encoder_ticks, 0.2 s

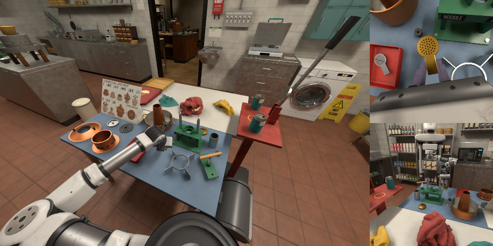R joints -91 82 94 126 117 70 -42, 688 181 109, 46 3 -89, 6 -100 0, 26. Torso joints 595. Base. Head 7 41. Camera 254 10 675, 75 9 -66, 12 -99 0
1018,2981,3117,3483,3378,2848,1572,26,595,0,0,2048,2128,2514

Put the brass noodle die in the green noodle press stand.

1062,3015,3059,3495,3288,2854,1647,14,595,0,0,2048,2128,2514
